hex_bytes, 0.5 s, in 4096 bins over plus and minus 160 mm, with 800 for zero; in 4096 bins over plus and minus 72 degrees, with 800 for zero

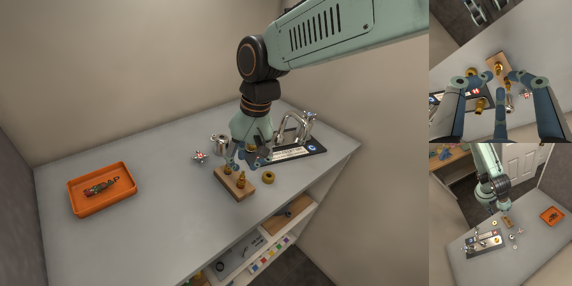R 91 367 369, 0 100 1, -91 0 42, 30, tips 0 -24 147, 20 12 147, -20 11 147. Base. Camera 490, 3 64 77, 100 -5 0

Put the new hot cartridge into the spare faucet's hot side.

79D7E8A97800800800D3B80083D7FF7CF7E07FE8367E37FF800800800
